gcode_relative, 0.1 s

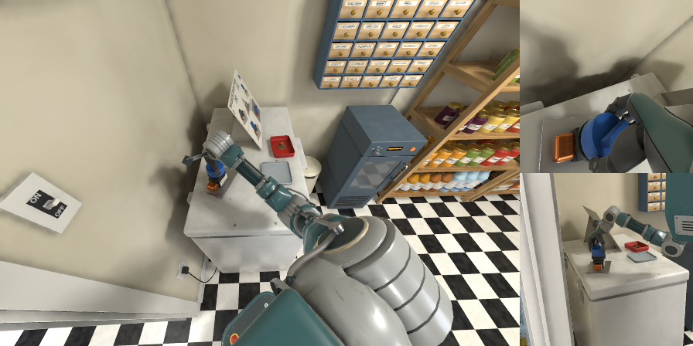R 607 -216 99, -1 0 -100, 99 -11 -1, 67, tips 13 5 124, 21 86 125, 3 88 125, -13 82 121, -28 83 109. Base. Head -40 50. Camera 112 -55 651, 49 -41 -77, -64 -77 0

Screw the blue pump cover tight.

G91 G1 X1.4 Y-1.5 Z-0.3 A0.0 B0.0 C-13.0 S52.5
M100 (thumb) 0.9 0.5 -0.1
M100 (ring) 0.1 -1.1 0.2
